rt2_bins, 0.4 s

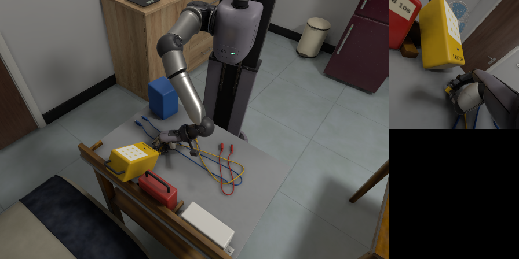R 552 -95 10, 21 -27 -94, 18 -93 31, 2, tips 13 37 94, 20 52 107, 5 51 106, -8 34 56. Base. Camera 1082 193 788, -65 -20 -73, -37 93 7

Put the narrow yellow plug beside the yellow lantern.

0 128 128 128 128 128 128 230 127 123 130 128 133 129 128 133 129 128 128 128 128 128 128
